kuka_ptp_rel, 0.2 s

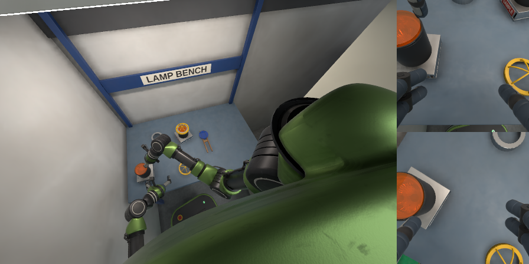R joints -30 4 101 34 -82 92, 483 59 166, 34 7 -94, 37 -93 7, 101, tips 0 -60 146, 12 59 147, -12 59 147. L joints -11 -35 119 53 -59 51, 356 81 134, 64 -19 -74, -28 -96 0, 86, tips 0 52 146, 12 -51 146, -12 -51 146. Torso joints 781. Base. Camera 92 -33 953, 46 -26 -85, -49 -87 0

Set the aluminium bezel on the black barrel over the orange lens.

R: PTP_REL {A1 7.73, A2 -9.26, A3 3.54, A4 4.63, A5 10.09, A6 -12.12}
R: GRIP(102.1)
L: PTP_REL {A1 0.14, A2 0.13, A3 -0.11, A4 0.03, A5 -0.15, A6 -0.04}
L: GRIP(85.7)
